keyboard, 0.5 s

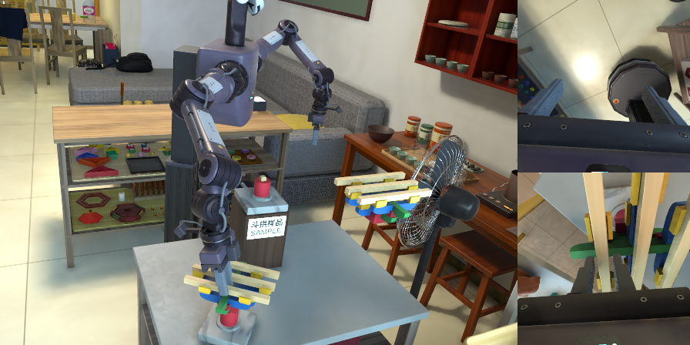R -8 678 852, 24 97 -6, 25 0 97, 25. L 326 677 1949, 0 100 0, -14 0 -99, 110. Base. Camera 854, 4 41 91, 99 -10 0

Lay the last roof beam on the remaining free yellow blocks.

R> a2 r67 w14
